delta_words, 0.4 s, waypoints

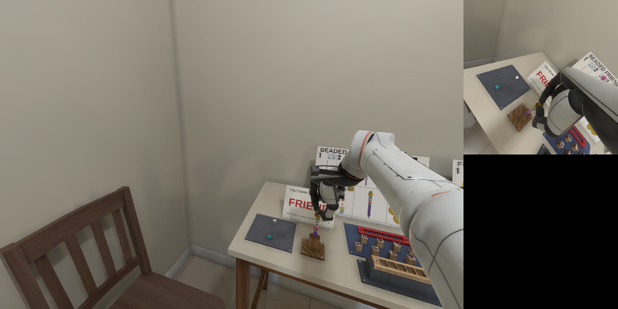R 285 394 551, -1 100 -1, 0 1 100, 0, tips 25 51 154, 26 80 156, 9 64 89, -14 61 79, -31 59 73. Base. Camera 540, 0 32 95, 100 0 0

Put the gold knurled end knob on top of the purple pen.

R down 1 near 1 cw 28 tipright 1t501507497i501493497m500500500r500500499l501500500 B500500500
